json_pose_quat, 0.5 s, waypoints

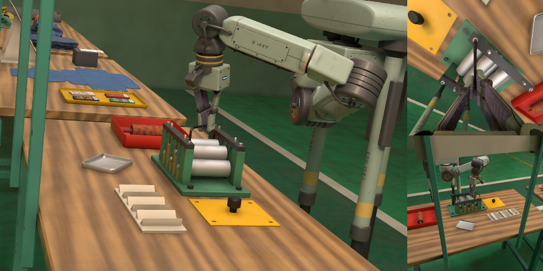R 580 106 151, -15 -10 -98, 58 -82 -1, 3. Base. Camera 1220 1562 474, -39 -90 -22, -92 37 13
{"arm": {"position": [0.580, 0.106, 0.151], "rotation": [0.024, 0.949, 0.302, -0.089], "gripper": 0.003}, "base": [0.000, 0.000, 0.000]}

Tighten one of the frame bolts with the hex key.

{"arm": {"position": [0.568, 0.131, 0.151], "rotation": [0.003, 0.989, 0.118, -0.091], "gripper": 0.000}}
